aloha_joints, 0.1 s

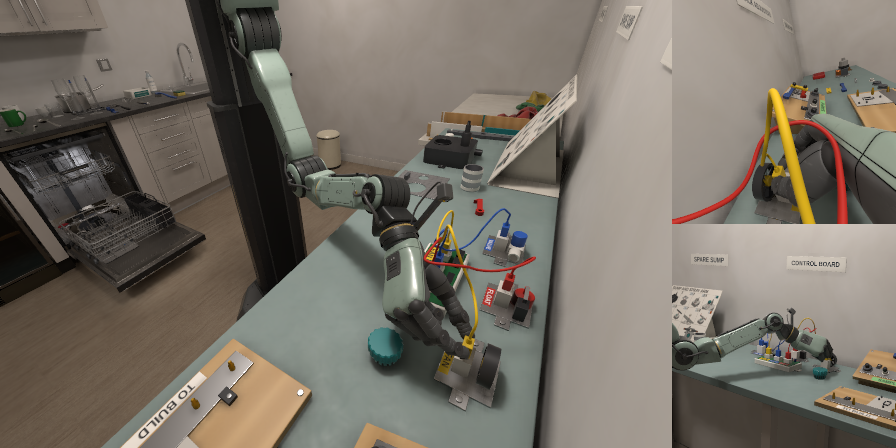R joints 1 29 82 -22 -55 87, 866 -54 64, 71 30 -64, 39 -92 1, 5, tips 19 40 148, 21 73 150, 8 54 74, -13 52 66. Torso joints 611. Base. Camera 1008 -336 459, -72 42 -56, 54 84 -6
[0.024, 0.508, 1.426, -0.375, -0.955, 1.510, 0.04, 0.019, 0.040, 0.148, 0.021, 0.073, 0.150, 0.008, 0.054, 0.074, -0.013, 0.052, 0.066, 0.611, 0.000, 0.000, 0.000]

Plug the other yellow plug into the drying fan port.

[0.024, 0.509, 1.424, -0.375, -0.952, 1.509, 0.00, 0.020, 0.043, 0.148, 0.021, 0.069, 0.150, 0.008, 0.055, 0.075, -0.013, 0.052, 0.067, 0.612, 0.000, 0.000, 0.000]
